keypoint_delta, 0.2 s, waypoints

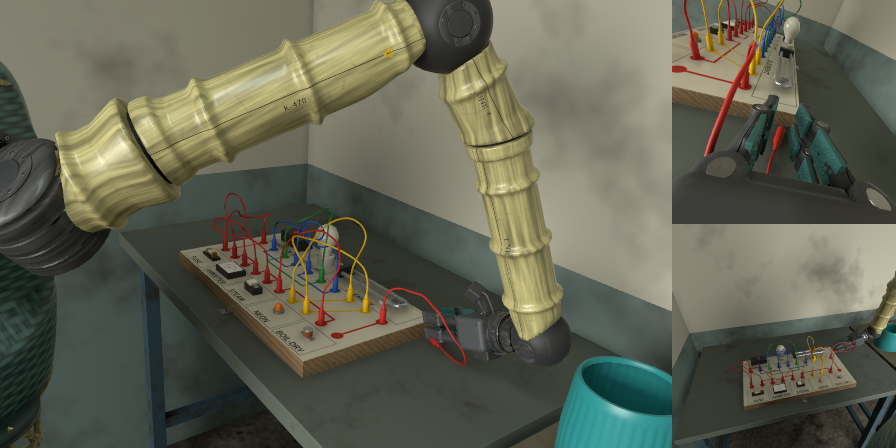R 218 515 965, -49 35 80, 85 0 52, 25. Base. Camera 566, 2 33 95, 100 -5 0

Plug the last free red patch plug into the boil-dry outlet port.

R494522493514496515518496508 B500500500
